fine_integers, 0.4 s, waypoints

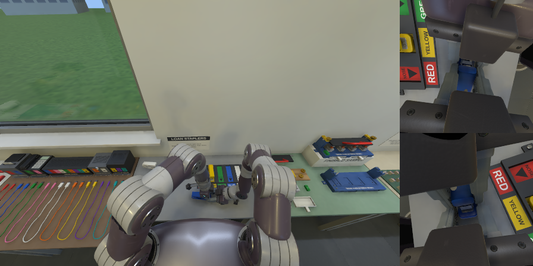R 330 -72 30, 13 73 -67, 99 -17 2, 34. L 332 -56 62, -1 -14 -99, -99 16 -1, 28. Base. Camera 23 -5 890, 71 -2 -70, -3 -100 0
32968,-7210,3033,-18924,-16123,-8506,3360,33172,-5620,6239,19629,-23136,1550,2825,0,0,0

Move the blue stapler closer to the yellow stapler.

32968,-7210,3033,-18873,-16112,-8589,5022,33172,-5620,6039,19701,-23223,1428,2623,62,-19,-8
